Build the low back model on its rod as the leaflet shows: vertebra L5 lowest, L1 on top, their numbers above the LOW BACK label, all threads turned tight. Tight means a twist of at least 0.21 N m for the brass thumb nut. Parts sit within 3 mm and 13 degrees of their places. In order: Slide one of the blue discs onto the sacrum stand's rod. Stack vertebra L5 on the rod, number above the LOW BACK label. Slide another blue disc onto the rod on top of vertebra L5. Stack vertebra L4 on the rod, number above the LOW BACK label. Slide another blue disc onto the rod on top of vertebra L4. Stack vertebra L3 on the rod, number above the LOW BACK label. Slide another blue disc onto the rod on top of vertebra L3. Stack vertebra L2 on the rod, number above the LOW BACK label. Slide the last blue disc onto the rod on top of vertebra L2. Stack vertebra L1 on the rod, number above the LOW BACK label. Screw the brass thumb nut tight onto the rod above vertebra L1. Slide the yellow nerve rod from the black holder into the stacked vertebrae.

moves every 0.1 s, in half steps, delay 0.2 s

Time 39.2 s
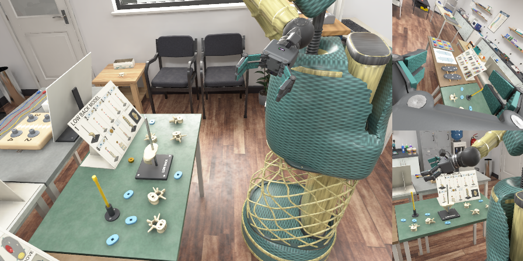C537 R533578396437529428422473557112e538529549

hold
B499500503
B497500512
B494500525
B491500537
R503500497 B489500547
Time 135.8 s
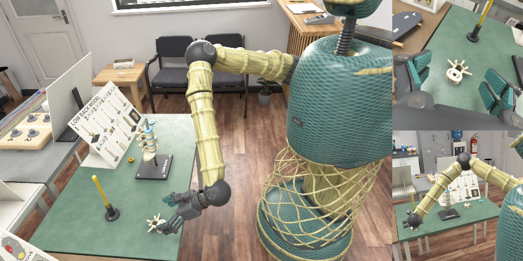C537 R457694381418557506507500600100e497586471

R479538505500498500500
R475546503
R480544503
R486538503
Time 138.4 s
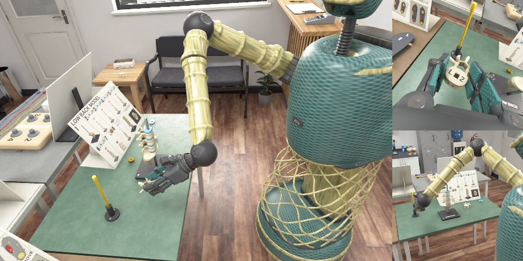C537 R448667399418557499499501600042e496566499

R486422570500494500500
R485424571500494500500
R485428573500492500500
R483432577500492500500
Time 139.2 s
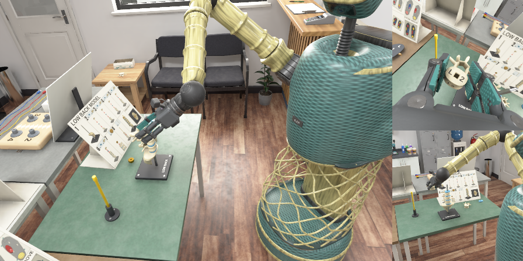C537 R442634431419557489487500599042e505548544

R480462595500490500500
R482476592501492498500
R487504568500494500500
R491532539500496500500
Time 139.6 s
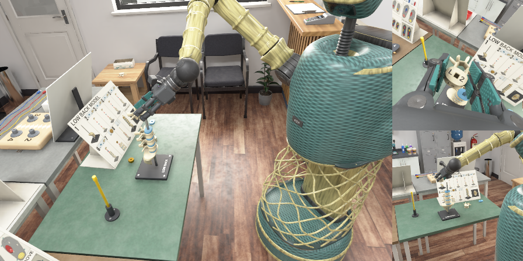C537 R438624452420557483480500598042e512549570

R496538516
R499528502
R503518499502500501500
R503514499
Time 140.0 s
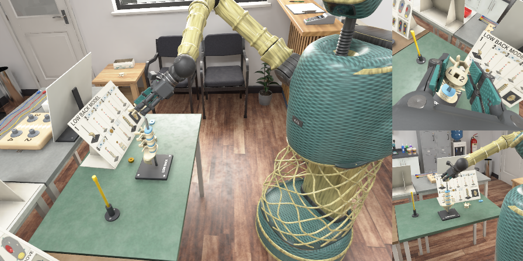C537 R435629462421558480476500597042e513554582

hold
R500502500
hold
hold
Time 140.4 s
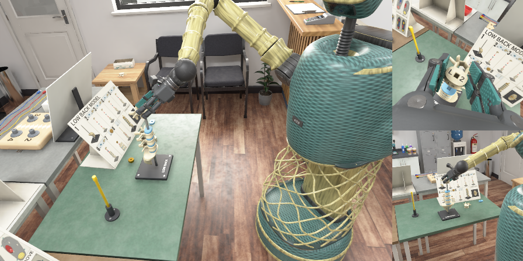C537 R436632462420557481476500597042e511555582

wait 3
R501500498
hold
R501498498
R501498498
hold
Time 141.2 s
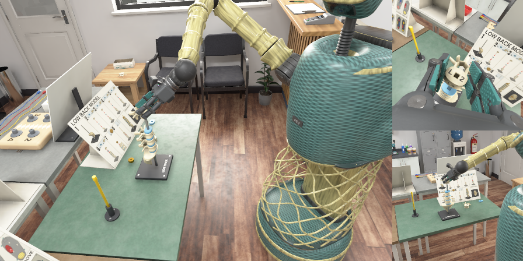C537 R436632462420557481476500597042e511555581

R501510498
R502526501
R502548501500502500500
R500572500
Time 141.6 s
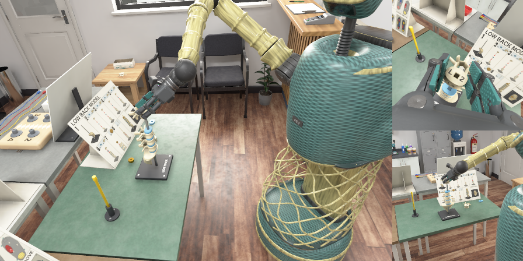C537 R436633462420558481476500597042e511556581

R501572498
R503548499
R503522499
hold
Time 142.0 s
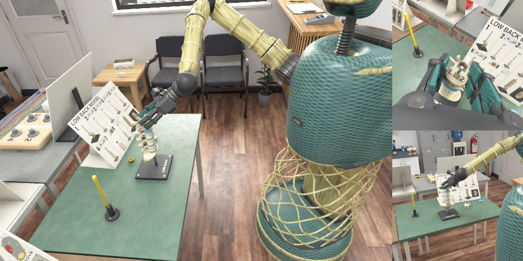C537 R436646462420558482477500597042e505561579

hold
R500500500500500500500
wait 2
R501500498
hold
R500500500
hold
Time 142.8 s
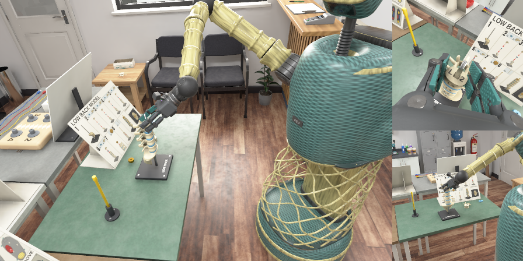C537 R436649462420557482477500597042e504562578

hold
R501500498500500500517
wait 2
R500498500
hold
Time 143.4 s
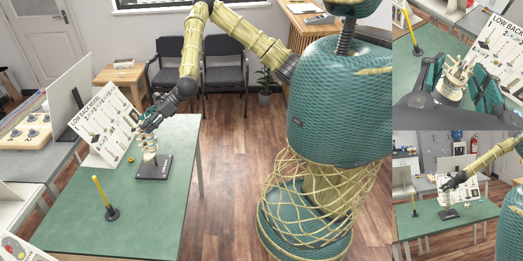C537 R436649462420557481477500597057e504562578

R518488505
R545470511500500500526
R561466530
R560480555500504500500
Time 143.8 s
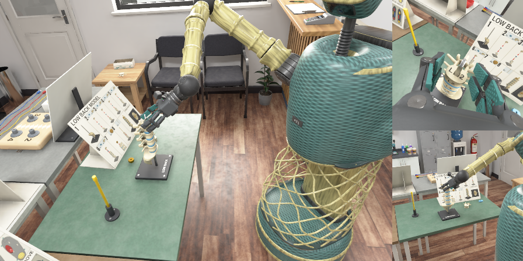C537 R438647463420557481477500597059e505562579

R543508579501506498500
R520534591501506498500
R506546597500508500500
R499550598500508500500
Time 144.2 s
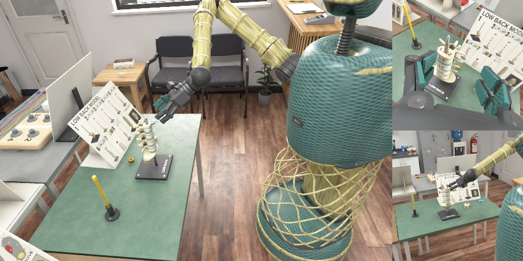C537 R450645476420557483479500598085e513561592

R495550597501508498500
R492550598501508498500
R487550596502510501500
R480550595502510501500
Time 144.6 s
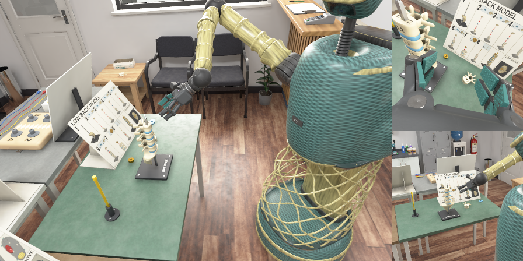C537 R449656498420558487485500599085e518575612

R475550593501508498500
R471550592501508498500
R465550590500508500500
R462550586500508500500
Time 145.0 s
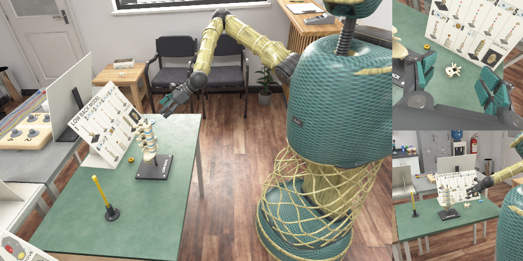C537 R444667520419558492491500600085e528594630

R458548587500510500500
R455548583502510501500
R450548579502508501500
R446546580500508500500
